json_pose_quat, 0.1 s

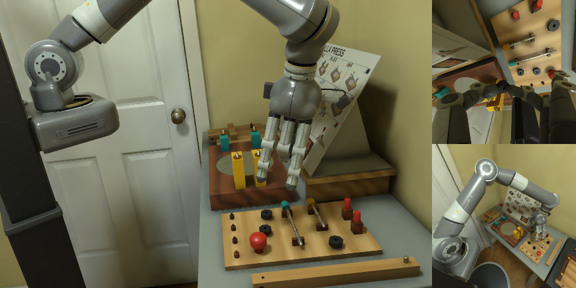R 395 -444 159, 0 23 -97, -84 -52 -12, 17, tips 0 -23 157, 30 106 172, 0 17 160, -30 99 175. Base. Camera -100 -926 461, 51 78 -36, 81 -58 -11
{"arm": {"position": [0.395, -0.444, 0.159], "rotation": [0.098, -0.871, 0.478, 0.056], "gripper": 0.017, "thumb": [0.000, -0.023, 0.157], "index": [0.030, 0.106, 0.172], "middle": [0.000, 0.017, 0.160], "ring": [-0.030, 0.099, 0.175]}, "base": [0.000, 0.000, 0.000]}

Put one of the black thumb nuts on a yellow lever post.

{"arm": {"position": [0.398, -0.423, 0.168], "rotation": [0.108, -0.932, 0.343, 0.031], "gripper": 0.002, "thumb": [0.000, -0.018, 0.155], "index": [0.030, 0.107, 0.171], "middle": [0.000, 0.007, 0.155]}}
